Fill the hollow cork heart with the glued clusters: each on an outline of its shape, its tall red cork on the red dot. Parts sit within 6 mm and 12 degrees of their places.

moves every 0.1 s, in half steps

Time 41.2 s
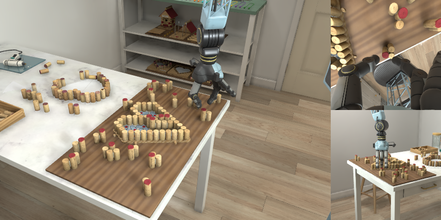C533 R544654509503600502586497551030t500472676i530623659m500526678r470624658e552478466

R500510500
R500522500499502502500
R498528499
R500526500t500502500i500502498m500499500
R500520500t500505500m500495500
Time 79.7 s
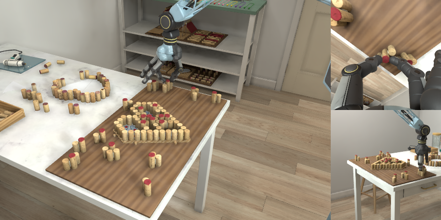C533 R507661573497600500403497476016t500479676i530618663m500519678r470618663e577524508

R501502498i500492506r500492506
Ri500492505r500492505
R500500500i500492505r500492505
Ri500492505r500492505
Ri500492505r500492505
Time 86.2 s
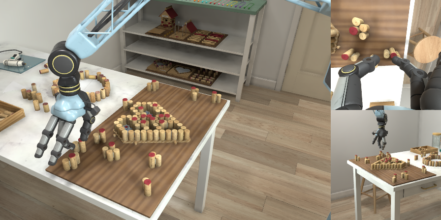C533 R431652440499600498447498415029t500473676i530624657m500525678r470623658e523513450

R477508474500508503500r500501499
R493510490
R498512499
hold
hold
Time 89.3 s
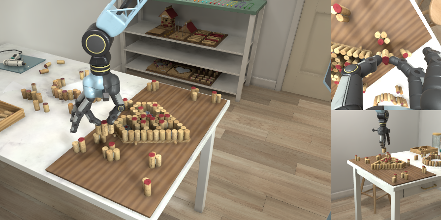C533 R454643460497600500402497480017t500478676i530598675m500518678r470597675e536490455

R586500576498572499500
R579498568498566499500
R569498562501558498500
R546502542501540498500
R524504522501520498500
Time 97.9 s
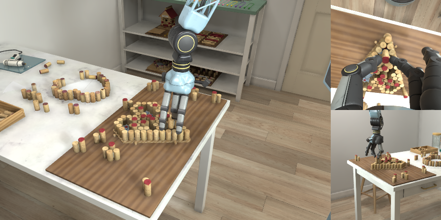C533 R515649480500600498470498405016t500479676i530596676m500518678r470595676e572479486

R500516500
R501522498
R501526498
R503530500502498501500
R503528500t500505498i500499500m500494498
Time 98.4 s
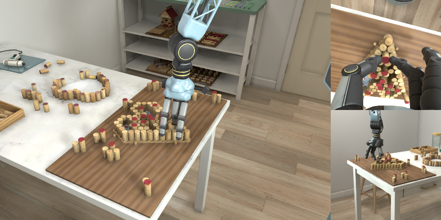C533 R516657480499600499470498404016t500479676i530596676m500518678r470595676e568483486

R502522497500500500500t500502500m500498500
R501514498t500499500i500501500m500501500
R500508500i500501500
R500504500t500499500
Rt500499500m500501500
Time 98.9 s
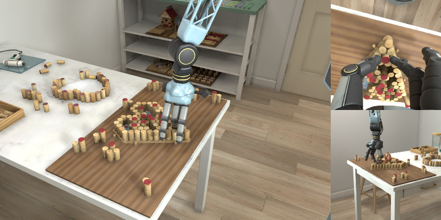C533 R516660479499600498470498405019t500477676i530596676m500520678r470595676e565486486

Rt500496500m500503500
Rt500494500i500509495m500506500r500510495
Rt500495500i500516491r500519490
Rt500498500i500516490m500503500r500522486
R500496500i500515489
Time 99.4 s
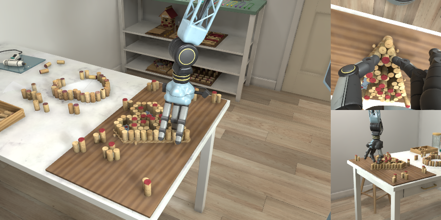C533 R516660479499600498470498405030t500472676i530610669m500526678r470614666e565486486

R499482502i500513490
R501468506i500510492r500506495
R507462522500502500500i500506495r500507494
R513466544500506500500r500506495e552486527
R524480581500508500500i500502499
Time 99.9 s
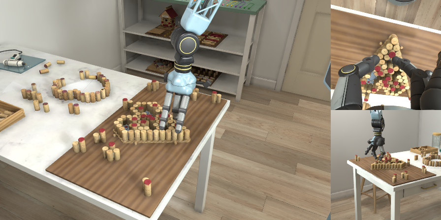C533 R518652486499600499468499405030t500472676i530624657m500526678r470616665e573481488

R532494611500510500500
R536500626497512500500r500505496
R536500629497514500500
R539500631500514500500r500505496
R538500630500512500500r500505495e565538544
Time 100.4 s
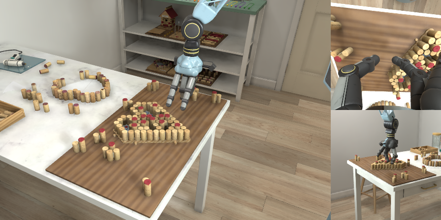C533 R527651521499600497457497410030t500472676i530625657m500526678r470621661e593488502

R538502630500512500500r500504496e566542542
R538502630502514501500r500504496e558542536
R535500620502512501500r500503497e545540530
R529500604502510501500e534538524
R519504570503508500500e518528516
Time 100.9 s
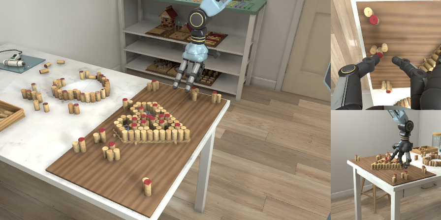C533 R536652553498600497447497415030t500472676i530625657m500526678r470619662e608500512

R511508537r500503497e504518508
R502512514r500506495e498512503
R500512503e496508502
R500508500500500500500r500505496e497504500
Rr500503497
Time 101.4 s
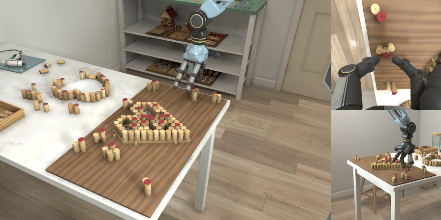C533 R537654556499600498447497415030t500472676i530625657m500526678r470623658e608504514

hold
hold
R498510499
R497522498
R498530499
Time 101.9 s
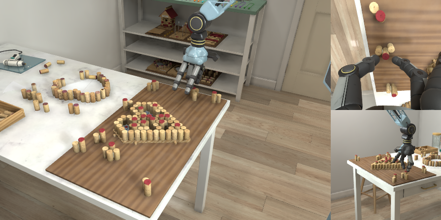C533 R537657555499600498447497415030t500472676i530625657m500526678r470625657e607506514

R500528500t500502500m500498500
R501518498t500505500m500495500
R501508498t500505500
R501504498t500505500m500495500
Rt500505500m500495500
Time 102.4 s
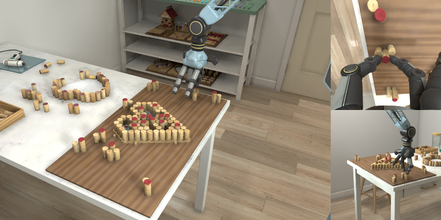C533 R537661555499600498447497415021t500477676i530625657m500521678r470625657e606509515

Rt500503499i500498501m500496499r500498501
Rt500505498i500495505m500492497r500493506
R498496499i500493506m500492497r500493506
R498482499t500506498i500492506m500491497r500492506
R498462499500502500500i500492506r500492506
R493436495500504500500i500492506r500492506
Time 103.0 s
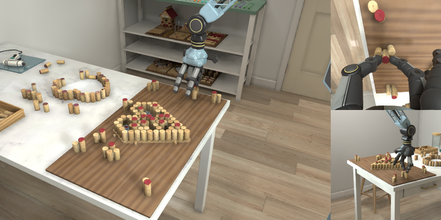C533 R537657555499600498446497416017t500478676i530615665m500519678r470615665e607506514

R481420489500506500500i500492505r500492505
R453432469500516500500i500492505r500492505
R424454451500526500500i500492505r500492505e453466474
R404478439498532499500i500492505r500492505
R397492434498536499500i500493504r500492504
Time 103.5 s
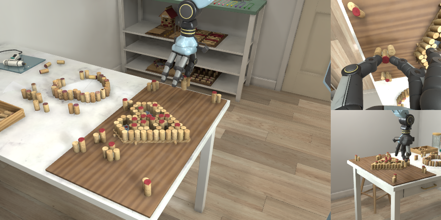C533 R525643547498600498434498425017t500478676i530604672m500519678r470604672e598494507

R394500432500536500500
R392500431500536500500
R393500429500536500500i500498501r500497501
R395500430500536500500
R402500435502534501500
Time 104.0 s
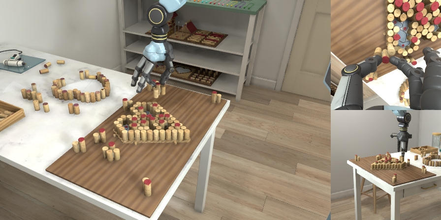C533 R493643527498600499411498455017t500478676i530598675m500519678r470595676e572495496

R415500444502530501500e436510462
R441502463500520500500e460512477
R470504481499510502500
R490506493
R498508499
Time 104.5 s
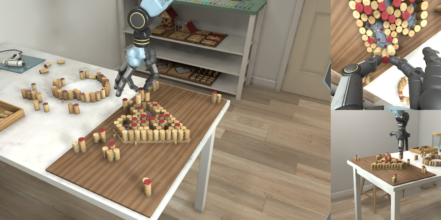C533 R479644518498600499404498470017t500478676i530598676m500519678r470595676e562497490

R500506500
hold
hold
R501504498
R500512497
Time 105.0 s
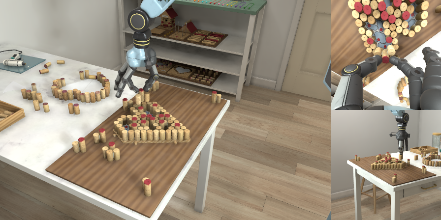C533 R479645518497600499405497470017t500478676i530597676m500519678r470595676e562498490

R498518499
R500522500
R500524500
R500526500
R500528500500498500500
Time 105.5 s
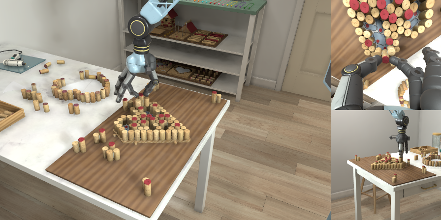C533 R479651518497600499405497470017t500479676i530597676m500519678r470595676e560502490

R500530500
R499530502500498500500
R499528502500498500500t500504499m500494498
R499522502t500501499m500498499
R500514500t500499500m500501500
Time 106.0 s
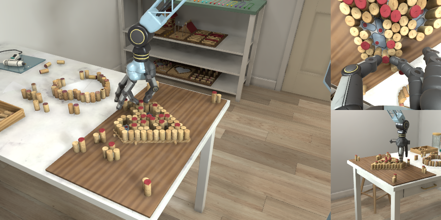C533 R478659518498600499405497468018t500478676i530597676m500519678r470595676e558508491

R501508498
R500504500t500499500m500501500
Rt500499500
Rt500497500m500503500
R501500498t500496500m500504500
